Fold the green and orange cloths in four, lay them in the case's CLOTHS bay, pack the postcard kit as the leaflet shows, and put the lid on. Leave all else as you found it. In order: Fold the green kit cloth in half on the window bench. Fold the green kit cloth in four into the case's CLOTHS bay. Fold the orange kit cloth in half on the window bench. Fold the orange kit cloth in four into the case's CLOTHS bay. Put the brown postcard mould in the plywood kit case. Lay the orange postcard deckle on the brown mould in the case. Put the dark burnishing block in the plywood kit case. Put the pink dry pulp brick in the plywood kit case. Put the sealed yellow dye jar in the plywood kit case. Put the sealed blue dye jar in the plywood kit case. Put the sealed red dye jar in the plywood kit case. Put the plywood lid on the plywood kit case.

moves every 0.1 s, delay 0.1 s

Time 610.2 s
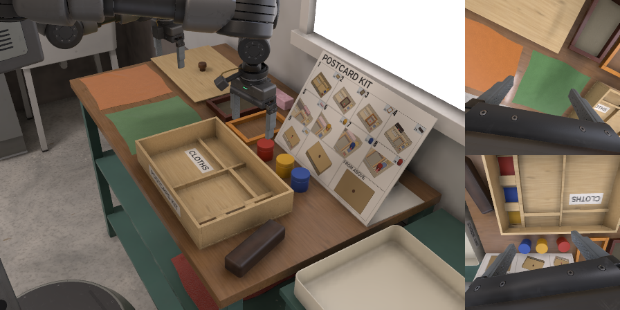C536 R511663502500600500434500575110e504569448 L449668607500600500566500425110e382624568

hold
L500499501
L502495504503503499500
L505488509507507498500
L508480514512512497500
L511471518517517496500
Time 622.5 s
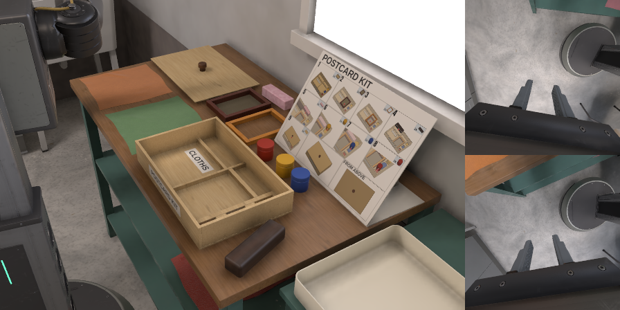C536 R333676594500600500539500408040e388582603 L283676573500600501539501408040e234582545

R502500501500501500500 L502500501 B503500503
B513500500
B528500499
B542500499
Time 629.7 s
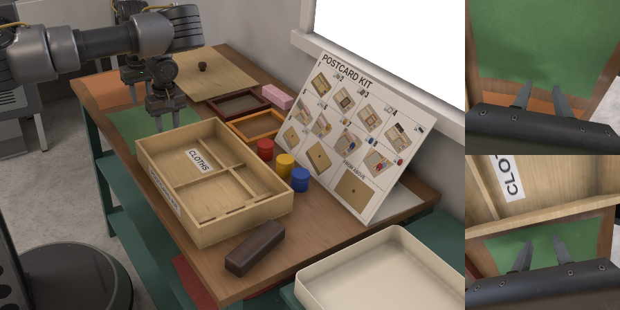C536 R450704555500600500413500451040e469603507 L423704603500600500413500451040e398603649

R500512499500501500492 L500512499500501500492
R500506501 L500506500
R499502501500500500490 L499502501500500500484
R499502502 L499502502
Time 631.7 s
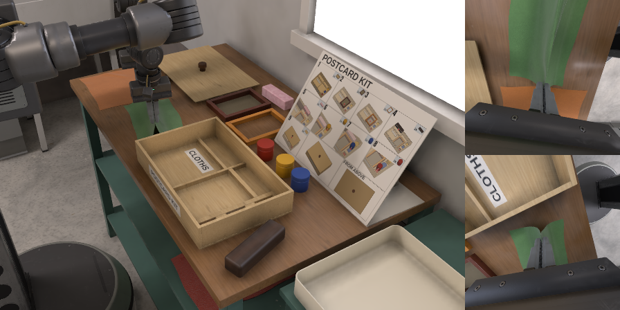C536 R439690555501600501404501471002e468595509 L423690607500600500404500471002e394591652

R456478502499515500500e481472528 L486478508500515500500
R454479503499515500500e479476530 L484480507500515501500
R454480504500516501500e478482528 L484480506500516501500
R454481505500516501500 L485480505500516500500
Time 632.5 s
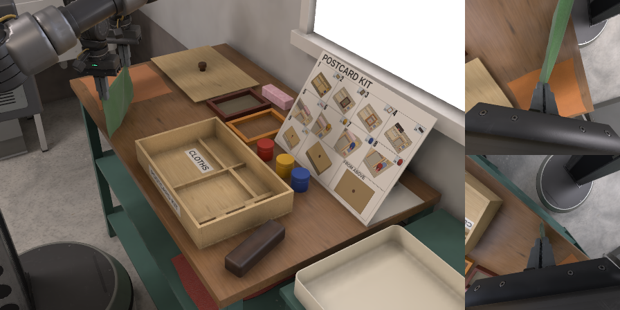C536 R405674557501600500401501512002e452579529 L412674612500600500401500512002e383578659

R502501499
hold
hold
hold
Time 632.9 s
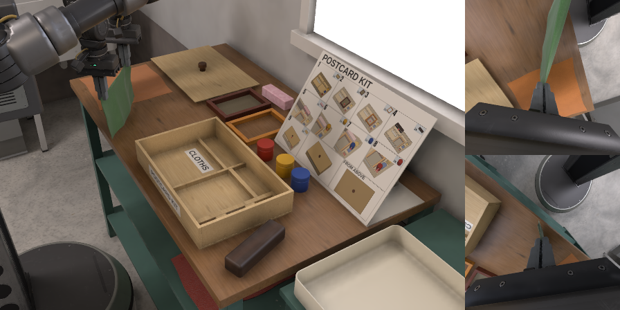C536 R405674557500600500401500512002e452579529 L412674612500600500401500512002e383578659

R499499500 L499499500
hold
R500500500
hold
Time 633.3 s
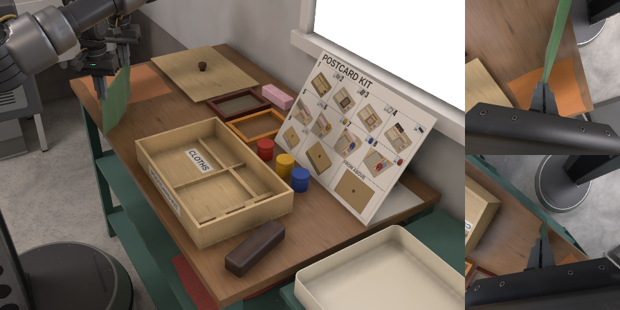C536 R405674557500600500401500512002e452579529 L411674612500600500401500512002e382578659

hold
hold
hold
hold
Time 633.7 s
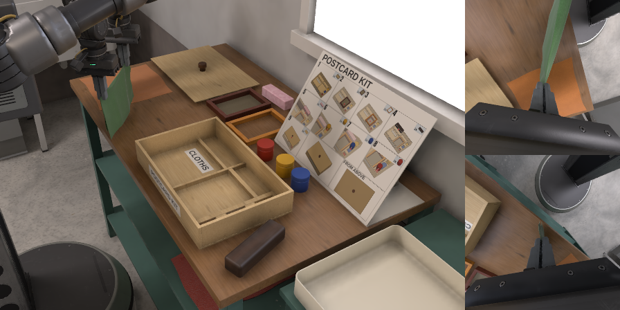C536 R405674557500600500401500512002e452579529 L411674612500600500401500512002e383578659

hold
R511506497500502501500 L515506497501502501500
R523513495500503503500 L529513494501504503500
R531517494501504504500 L538518492501504504500
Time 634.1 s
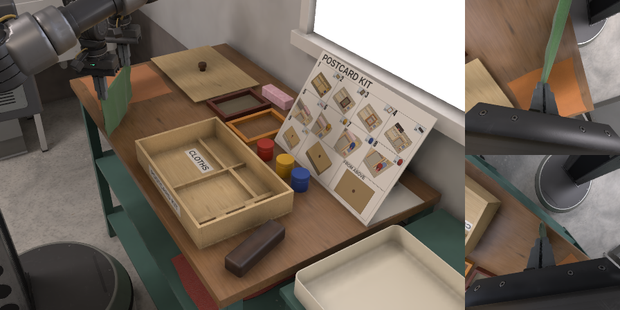C536 R406674557500600500401500513002e454580528 L413674612500600500401500513002e384578658

R532518493501504504500 L539518492501504504500
R529519493501503504500 L535519493501503504500
R527521495501502505500 L531520494501502504500e527514471
R527522495501501506500 L529522494501501505500e527515468
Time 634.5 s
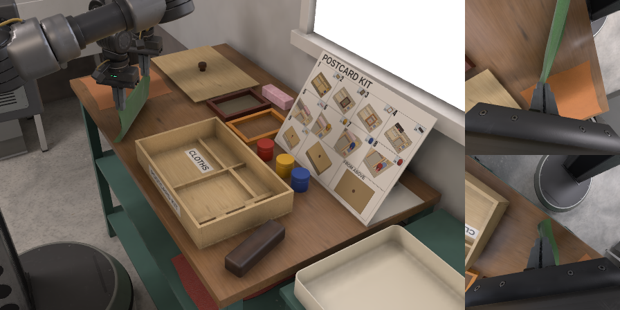C536 R418682555494600501402494518002e463588517 L429682609493600501402493519002e396585647

R528524494501501507500 L529524494502500506500
R528525493502500507500 L528525494502500507500
R526525495502500507500 L526525495502500507500
R523524495502500507500 L523525495501500507500
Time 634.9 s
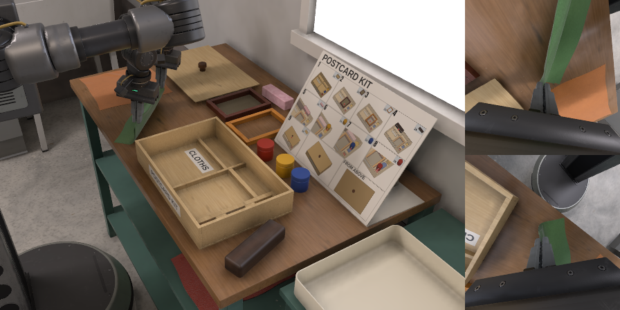C536 R430692552484599503403484519002e470598504 L440692606484599503403483519002e407592634

R519524497502500507500e507519482 L519525496502500507500
R517524497502500508500 L517525497502500507500
R515523497501500507528 L515523498502500506528
R511514497501500505500 L511514498501500504500
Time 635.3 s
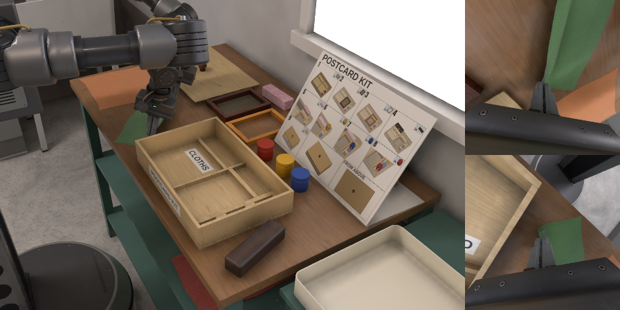C536 R438702551474596505405473518002e473607495 L449702605473596505406472518002e415603615

L505503499
R500496501 L500496501
R500494501500500498500 L500494501500500498500
R507485499498500492500 L507486500499500492500
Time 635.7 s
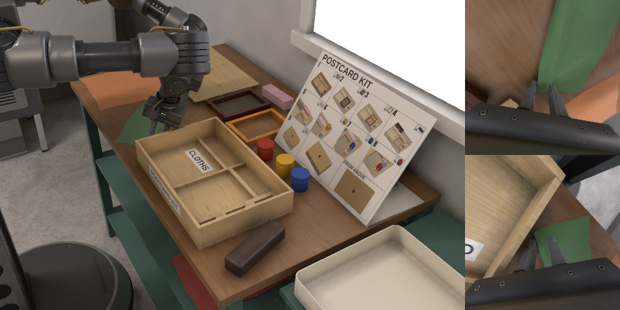C536 R441705550469595506407469518030e474610493 L451705604469595506407469518030e418609607

R513478497497499486510 L511478498497499487510
R514480501499493488500 L501479497497492488500
R511489504502487493500 L485489497497485494500
R511495506503483497500 L478496496496482497500
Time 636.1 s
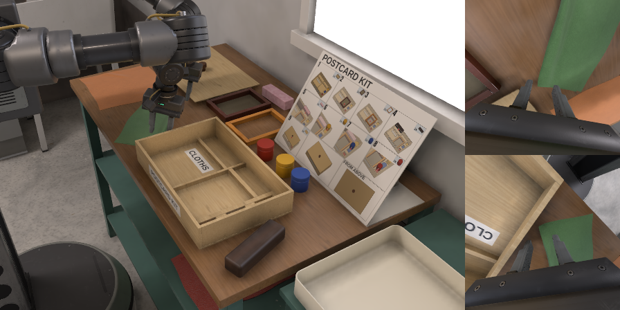C536 R445698550483598503403482515040e473602496 L454698603482598503403482515040e414601620

R512497506503482498500e497490507 L479497495496481498500
R512498507503482498500 L480498494497481498500
R509498509503482498500 L479498494497482498500e484502528
R507498510503482499500 L480498492497482498500
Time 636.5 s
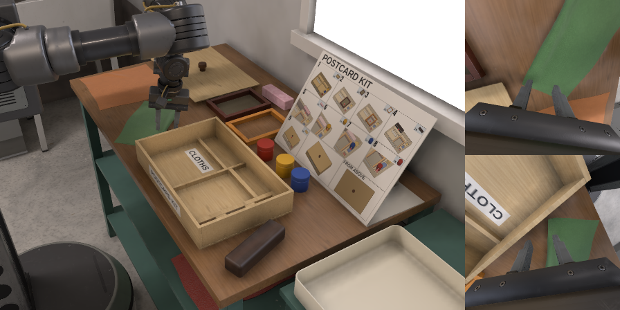C536 R450697552486599503402486490040e472598498 L445697601487599494401486490040e407601635

R507498510503483499500 L481498491497481498500
R507499511504483499500 L483499491497481498500
R506500512504482499500 L484500491497482497500
R504501512504482499500 L485500489498482497500
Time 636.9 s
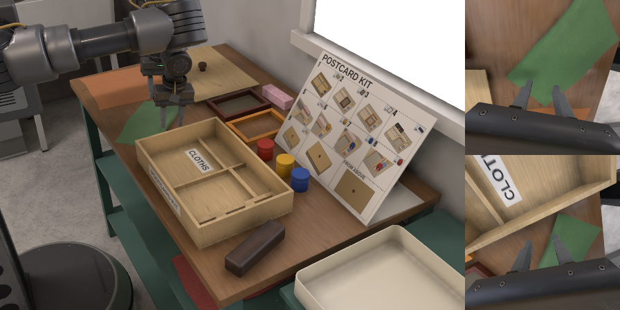C536 R453696557486599505407488465040e471597501 L437696598493599488407489464040e401603645

R503501512504483499500 L485501489498482497500
R501501513504482500500 L487501489498481497500
R501502514504482500500e495497513 L488502489498481497500
R500502513503482500500 L489503489499482497500
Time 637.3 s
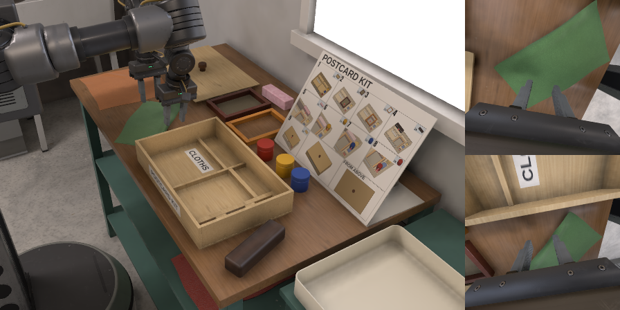C536 R454697562485599506419492441040e470596504 L431696594502599484419492441040e396607650

R499502513503482500500 L491503488499482497500
R498503513504482501500 L491504488499482497500
R496504513504483501500 L493503489500482496500
R496504512504483501500 L494504489500482496500
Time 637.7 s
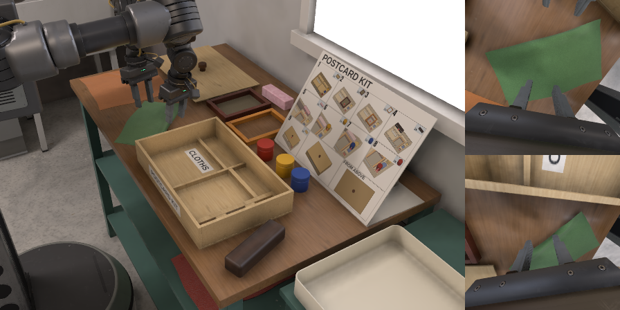C536 R454698568483598507437494422040e468596510 L427698589510598484437494422040e395611652

R494505513503482502500 L494505489500482497500e507504492
R494505513503482502500 L495505490500482497500
R493505512503482502500 L497505490501482496500
R492505511503482502500 L497506490501482496500
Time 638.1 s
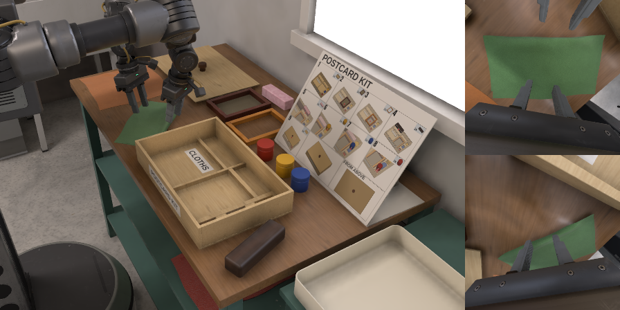C536 R452700573478597506459497409040e465597515 L425700585519597488459497409040e398613648

R492506509503483502500 L498506491501483497500
R495504506502490501500 L498504495501489498500
hold
L500500500
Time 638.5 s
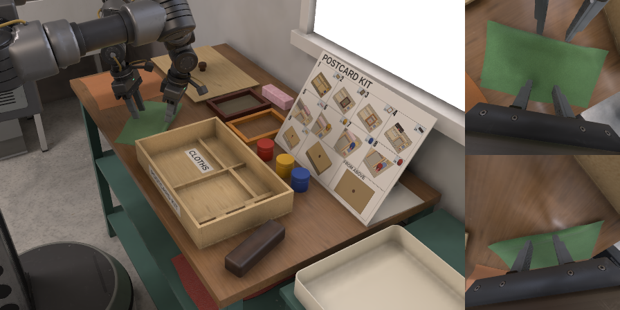C536 R449702577475597505480500402040e463599520 L424702581525597495480500402040e402615642

R500500500500500500500
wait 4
R500500499
L501500500
R501500499
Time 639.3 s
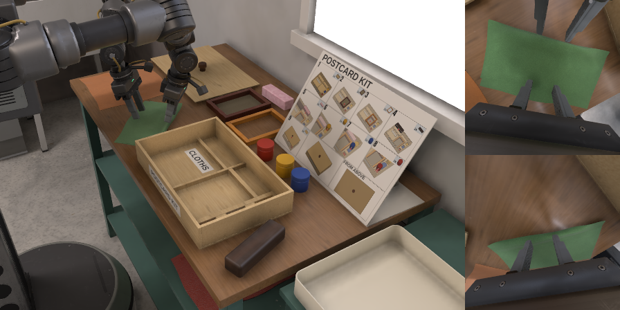C536 R449702577475597505481500402040e463599520 L424702581526597495481500402040e402615642

hold
hold
hold
R495504501 L494504501
R490509502500501500500 L489509503500501500500
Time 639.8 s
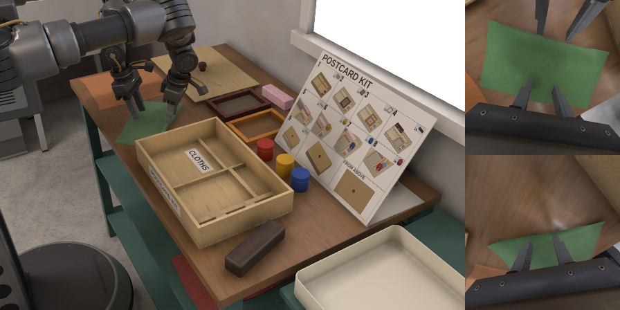C536 R449702576475597505481500402040e463599520 L424702581526597495481500402040e402615642

R487512502500502500500 L486512504500502500500
R488511502 L487511504
R493510501e498505504 L491511502
R497509500500500500492 L497509501500500500492
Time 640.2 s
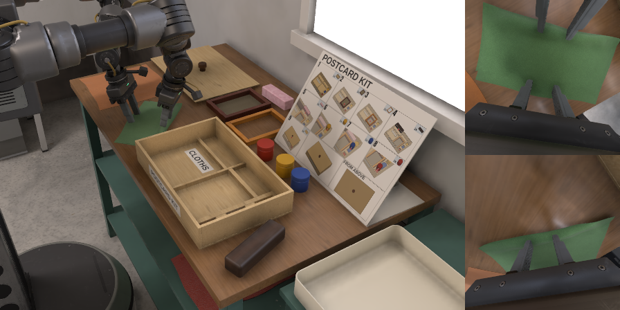C536 R444707577475597505479500402040e462602521 L419707583525597495479500402040e400619644

R501506499 L501506500
R502502500500500500490 L502502499500500500484
R502502499500500500490
R502502499500500500490 L502502500500500501490
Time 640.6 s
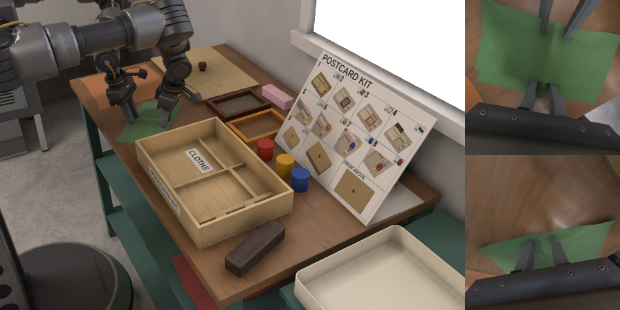C536 R445708577475597506479500402026e462603522 L419708583526597495479500402024e400621644

R502502499500500500490 L502502500500500500490
R503502500500500500490 L502502500500500500494
R503502500500500500492 L502502499
R503502500500500500494 L503502500500500500495
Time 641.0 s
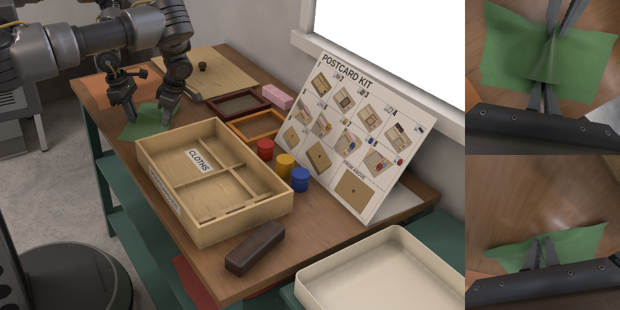C536 R445708577475597506479500402008e462603522 L420708583525597495479500402008e400621644

L503502500
R503502499 L503502500
hold
R502500499 L502500499
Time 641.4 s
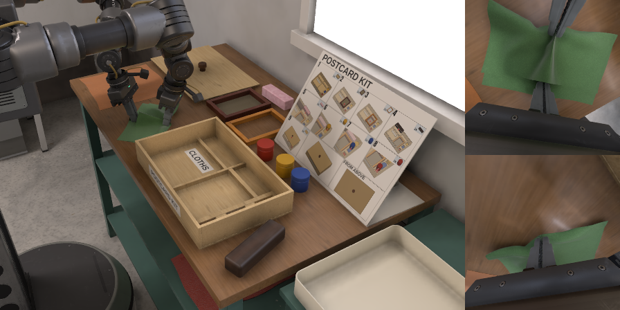C536 R446708577475597506479500402004e462603522 L420708583525597495479500402002e400621644

R501488499 L501488500
R501474500 L501474500e506471499
R500464500 L500464499e509455497
R499463499 L499464499e508454496
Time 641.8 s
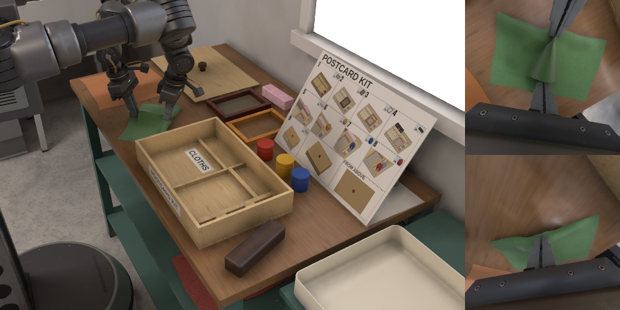C536 R446701577475597506479500402002e463600521 L421701583526596494479500402002e401616644

R499464499 L499464499e503459498
R501464500 L500464500
R502465501500501501500 L502465501500501501500
R503466499500502501495 L504466501500502501500
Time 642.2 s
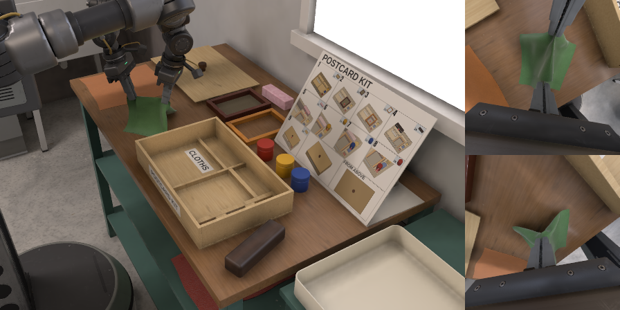C536 R446686577475597506479501402002e463588518 L421687582526597495478500402002e403599642

R507465498500504500500 L508465501500504500500
R512466497499506500500 L513466502500506500500
R518468496499509500500 L521468504500509500500
R525470495500512500500 L528470505500512500500
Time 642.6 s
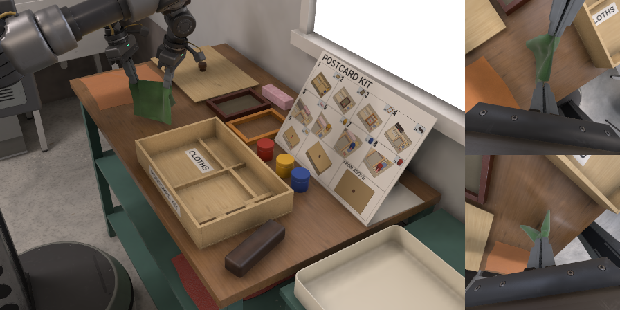C536 R450672576475597507472500404002e463579514 L425672583525597493472500404002e400587644

R528475494500513500500 L532475506500513500500
R528480493500514500500 L534479505500513500500
R528482494500514500500e500492486 L534482505500514500500e495491499
R527483494500514500500 L533483505500514499500
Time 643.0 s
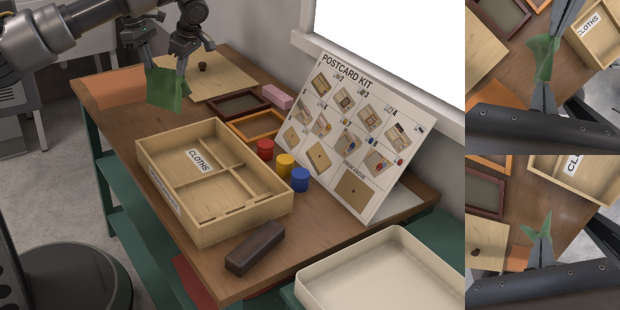C536 R461662574477597512454500411002e465573507 L438662585522597488455500411002e397581646

R526483494500514500500 L533483505500514499500
R525483495500513500500 L532483505500513499500
R516491497500508500500 L520491503500508500500
R507497499 L508497501500503500500
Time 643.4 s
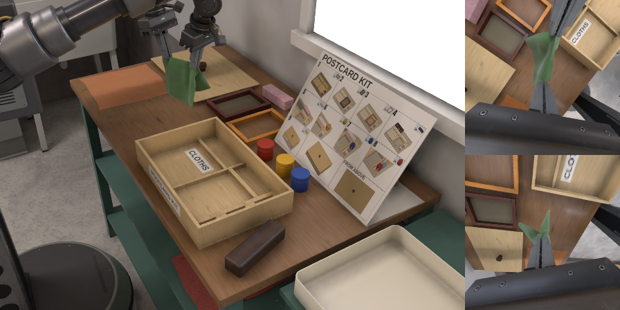C536 R471656571479597516438500421002e465571502 L451656587520597484439500421002e397578644

hold
hold
hold
hold
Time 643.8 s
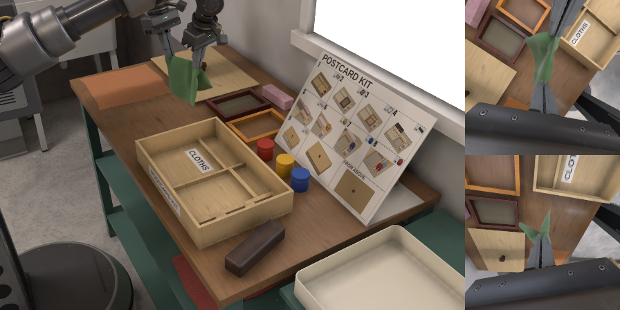C536 R472656571480597516438500422002e465571502 L452656588520597484438500422002e397578643

hold
B500500497
B500500487
B500500470
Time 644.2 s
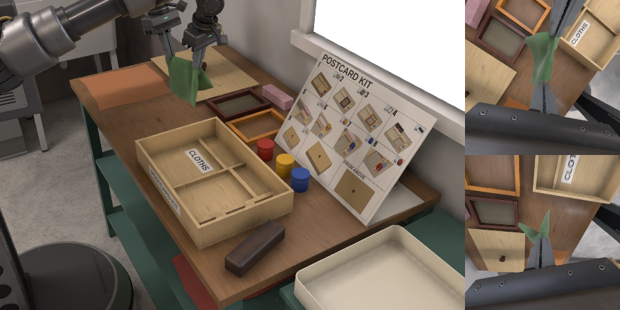C536 R472656571480597516437500422002e465571501 L452656587520597484437500422002e398578643

R501500497 L501500498 B500500454
B500500441
L501500496 B500500433
R500500499500501500500 B500500429
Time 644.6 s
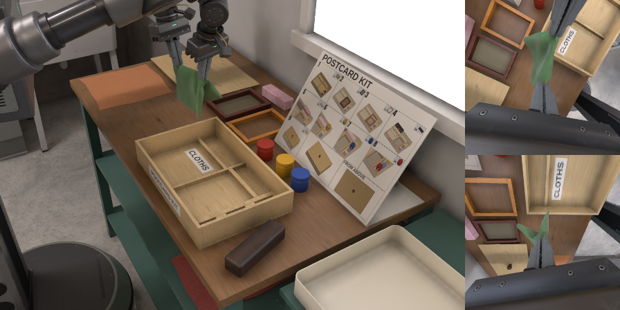C536 R478656551482597519427500432002e462571486 L460656570517597481427500432002e412578635

B500500432
B500500439
B500500451
B500500466
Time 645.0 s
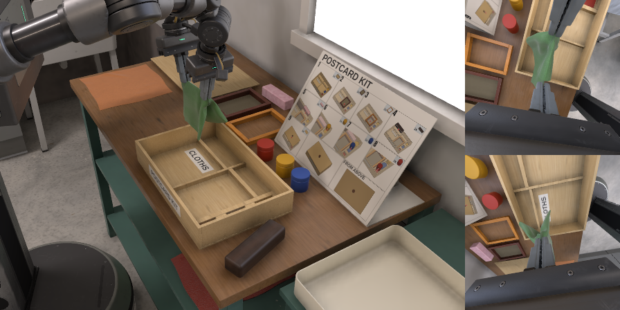C536 R481656524487597522415500447002e452571462 L467656546514597478416500446002e432578618

R499499502 L500500502 B500500483
hold
L499500504
R500500502
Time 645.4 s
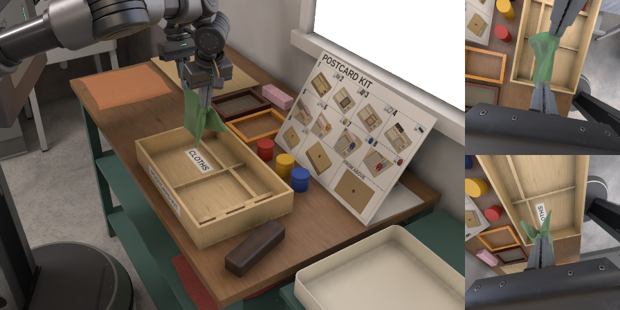C536 R481656517488597523413500451002e448571455 L468656540513597478413500451002e438578612

R500500500500499500500
hold
R500500499500500500500
L500499500
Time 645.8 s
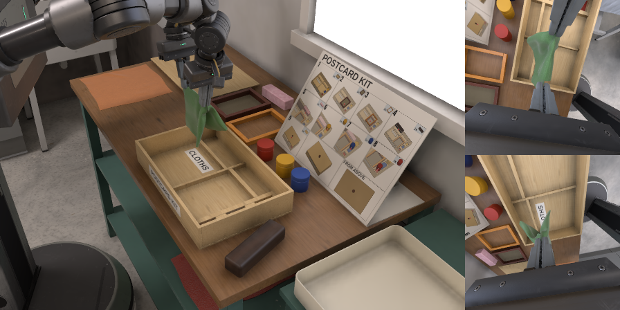C536 R481656518487597522413500450002e448571456 L468656540513597477413500450002e438578612

hold
hold
L500500500
hold
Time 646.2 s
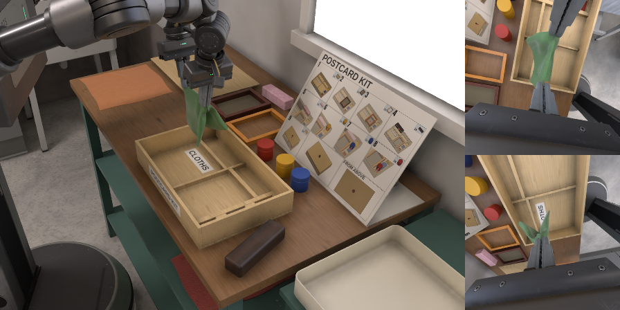C536 R481656518487597522413500451002e448571456 L468656540513597477413500450002e438578612

hold
hold
hold
R507514504 L507514504
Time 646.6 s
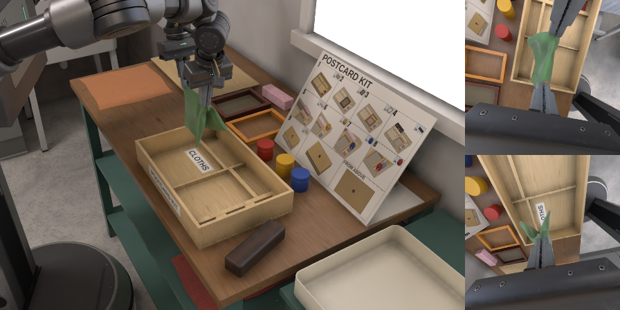C536 R481656518487597522413500451002e448571456 L468656541513597477413500450002e438578612

R515528509 L514528509
R519536512 L518536511
R518536512500500499500 L518536511500500499500
R508535505501500497500 L508535505501500497500
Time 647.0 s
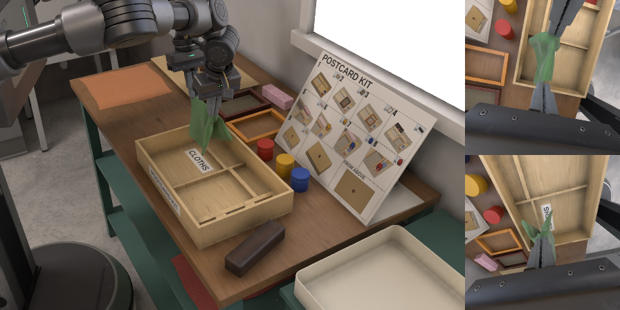C536 R487667521487597522413499450002e451578462 L474667544512597477413499450002e439585613

R496533498503500495500 L496533498502499495500
R485528490504500494500 L484528490503500494500e504513492
R478524485504500494500 L478523486504500494500
R474520483503500495500e499506463 L474519484503500495500
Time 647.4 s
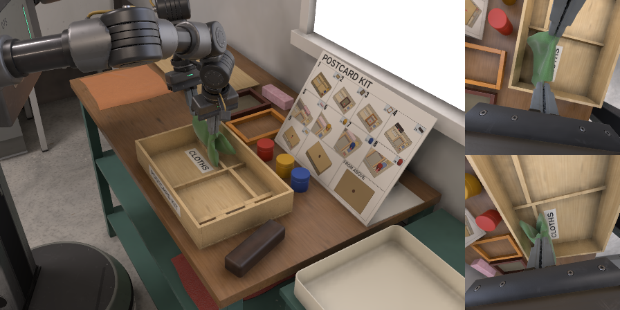C536 R484680520493596525413507450002e453587458 L471680543519596480414507450002e441593612

R472517484503500495500 L472518484503500495500
R472516484503500495500 L472517483503500495500
R472517484503500495500 L472517483503500495500
R474519484503500495500 L474519484503500495500
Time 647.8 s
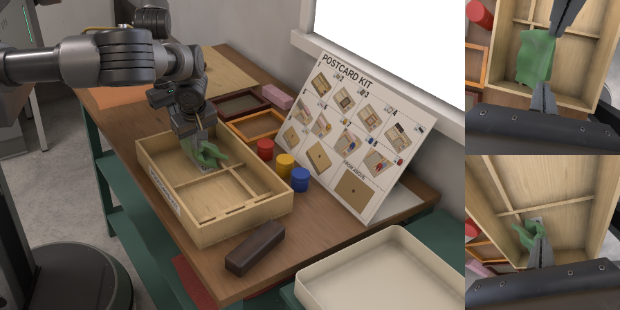C536 R473687513500596530414516451002e452590444 L460687536526595485414515450002e443597604

R477521485503500495500 L477521486503500495500
R481523488503500496500 L481523488503500496500
R484524490502500497500 L484524490503500496500
R486525492502500496500e498519489 L486524492502500496500
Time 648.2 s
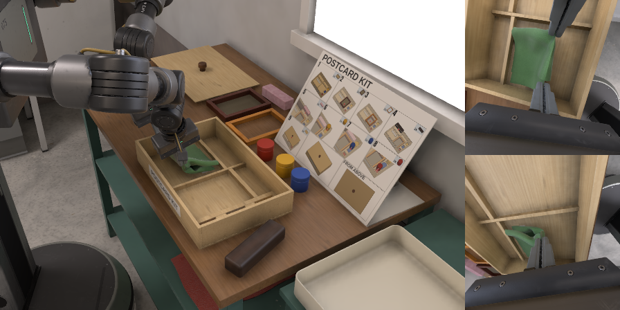C536 R464696508507594534415523452002e451597433 L451696530532594489416523451002e445603592

R487523492502500496518 L487523493502500496518
R492515495 L492515496501500498500
R496506498500500500500 L496506498500500500500
R500499500 L500499500499500501500
